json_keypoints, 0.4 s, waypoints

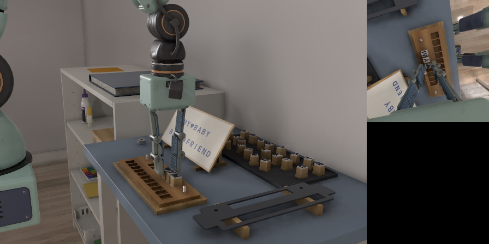R 361 -21 48, -1 0 -100, -100 -1 1, 25. Base. Camera 59 -674 333, 44 86 -26, 89 -46 0
{"arm": {"points": [361.5, -20.5, 168.3, 383.3, -20.4, 48.2, 338.0, -20.9, 48.5]}, "base": [0.0, 0.0, 0.000]}

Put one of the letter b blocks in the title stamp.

{"arm": {"points": [404.6, 1.5, 237.1, 424.1, 10.6, 116.9, 382.2, -6.6, 117.3]}, "base": [0.4, 0.1, 0.000]}
